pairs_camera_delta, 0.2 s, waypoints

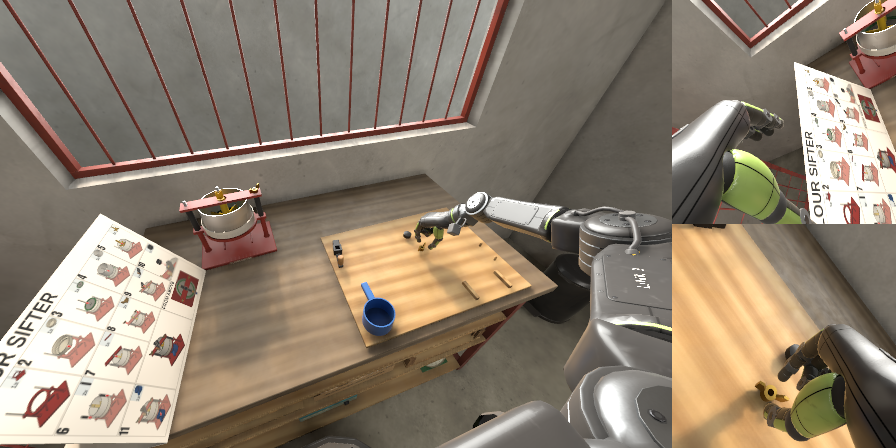R 293 61 811, -1 75 66, -69 -48 54, 15, tips 15 26 125, 15 68 125, 6 44 74, -9 40 66, -21 39 59. L -441 75 251, 0 73 68, 49 59 -64, 96, tips 15 12 123, 21 -106 124, 4 -106 125, -13 -107 122, -28 -104 102. Base. Head -19 42. Camera 639, 0 -74 -67

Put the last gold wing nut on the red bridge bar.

R: position x=-1 y=+4 z=+14 rotation rx=-0.1 ry=-0.7 rz=-0.7 grip=-1 thumb thumb_x=+0 thumb_y=+0 thumb_z=+0 index index_x=-1 index_y=+0 index_z=+0 middle middle_x=+0 middle_y=+0 middle_z=+0 ring ring_x=+0 ring_y=+1 ring_z=+0 little little_x=+0 little_y=+0 little_z=+0 | L: position x=+0 y=+0 z=+0 rotation rx=+0.0 ry=+0.1 rz=+0.0 | base forward=+0 left=+0 turn_left=+0.0
